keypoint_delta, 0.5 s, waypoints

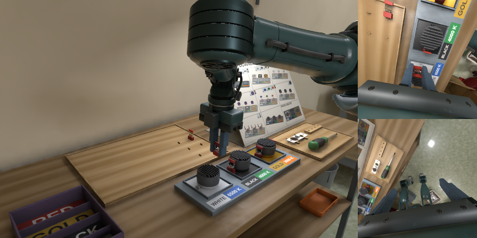R 714 136 835, 0 100 0, 100 0 -8, 110. L 111 353 675, 0 100 1, 64 0 -77, 22. Base. Camera 447, 1 37 93, 100 -1 0

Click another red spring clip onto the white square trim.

R500500500 L503538476486500516513500483 B500500500
